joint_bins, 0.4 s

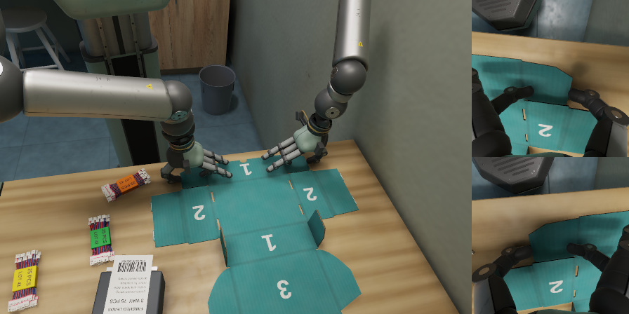R joints 74 5 -111 96 -63 -20 101, 381 63 804, 3 11 -99, 21 97 12, 48, tips 0 -35 129, 23 102 129, 0 31 130, -23 103 129. L joints 75 63 -108 96 -57 -4 19, 446 374 804, -2 -11 -99, 20 97 -11, 48, tips 0 35 129, 23 -102 129, 0 -31 131, -23 -103 129. Torso joints 806. Base. Camera 853 -89 1515, -54 33 -77, 42 90 9

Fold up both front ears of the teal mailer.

136 127 136 136 116 132 138 73 128 129 128 128 128 128 128 128 128 128 128 128 136 134 133 142 115 127 136 74 128 127 128 128 128 128 128 128 128 128 128 128 128 128 128 128
